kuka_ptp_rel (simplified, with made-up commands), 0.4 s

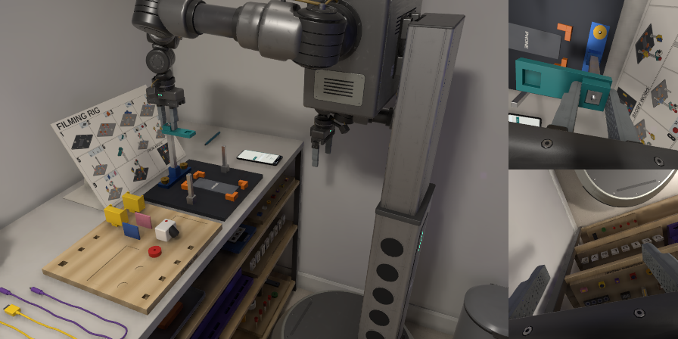R joints -27 6 -12 131 -1 -104 14, 226 -222 26, 0 0 -100, 0 100 0, 110. L joints 98 11 -119 74 -66 15 70, 605 148 210, 0 0 -100, 99 11 0, 29. Torso joints 877. Base. Camera -258 1043 703, 46 -75 -48, -86 -51 -2

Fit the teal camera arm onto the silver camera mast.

L: PTP_REL {A1 0.02, A2 0.29, A3 0.08, A4 0.42, A5 0.12, A6 -0.34, A7 0.14}
L: GRIP(44.1)
